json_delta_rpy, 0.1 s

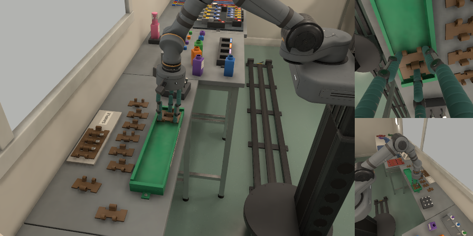R 583 138 46, 6 0 -100, 86 51 5, 50. Base. Camera 388 1060 721, 14 -80 -59, -98 -18 0

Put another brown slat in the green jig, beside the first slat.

{"arm": {"position": {"x": 0.2, "y": -0.8, "z": -1.2}, "grip": 0.35}}
